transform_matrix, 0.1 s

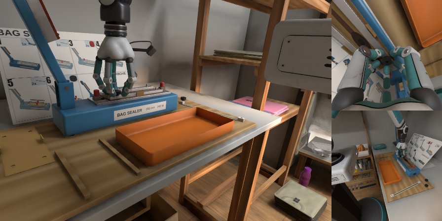R 574 232 112, 0 0 -100, -7 100 0, 35, tips 0 -26 147, 25 -8 146, 15 20 146, -16 21 147, -25 -8 147. Base. Camera 33 494 264, 72 -61 -33, -63 -78 6
matrix: -0.998 -0.067 -0.001 0.574 -0.067 0.998 -0.002 0.232 0.001 -0.002 -1.000 0.112; gripper: 0.035; thumb: 0.000 -0.026 0.147; index: 0.025 -0.008 0.146; middle: 0.015 0.020 0.146; ring: -0.016 0.021 0.147; little: -0.025 -0.008 0.147
base: 0.000 0.000 0.000

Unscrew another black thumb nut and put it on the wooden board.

matrix: -0.919 0.394 -0.003 0.573 0.394 0.919 -0.002 0.232 0.001 -0.003 -1.000 0.112; gripper: 0.036; thumb: 0.000 -0.025 0.146; index: 0.024 -0.008 0.146; middle: 0.015 0.021 0.146; ring: -0.015 0.021 0.146
